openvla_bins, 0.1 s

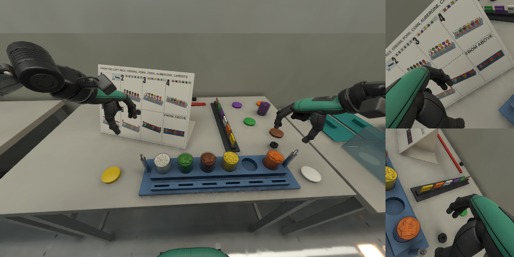R 315 8 409, 1 73 69, -58 -55 60, 67, tips 15 5 124, 24 88 125, 6 87 125, -10 42 60, -22 40 55. L -218 -21 415, -1 74 67, -22 65 -72, 64, tips 15 -7 125, 24 -86 126, 6 -86 126, -10 -40 66, -22 -39 59. Base. Head -2 34. Camera 435, 1 -74 -68

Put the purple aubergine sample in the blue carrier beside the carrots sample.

138 116 138 128 138 137 182 128 128 128 128 128 128 128 128 128 128 128 128 128 128 128 128 128 128 128 128 128 171 128 128 128 128 128 128 128 128 128 128 128 128 128 128 128 128 128 128 128 128
